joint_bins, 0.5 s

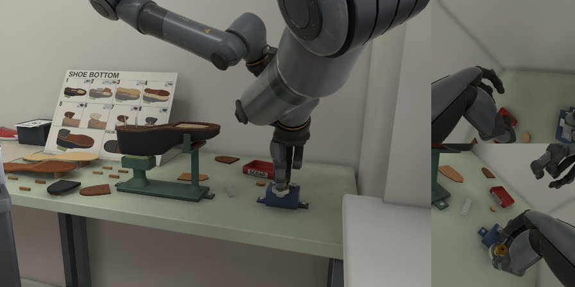R joints 13 33 -64 94 8 -37 31, 438 -32 74, -1 -1 -100, 75 66 -1, 26, tips 17 26 123, 25 68 124, 6 68 124, -13 40 67. L joints 37 42 -76 100 9 -61 83, 541 69 176, 0 0 -100, -100 5 0, 26, tips 17 -17 108, 27 -75 109, 6 -43 75, -13 -40 66. Torso joints 872. Camera -98 -533 338, 57 78 -25, 81 -59 1

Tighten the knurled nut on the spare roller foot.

128 128 128 128 128 128 128 30 128 132 128 127 123 129 128 120 128 128 128 128 128 128 128 128 128 128 128 70 128 128 128 128 128 128 128 128 128 128 128 128 128
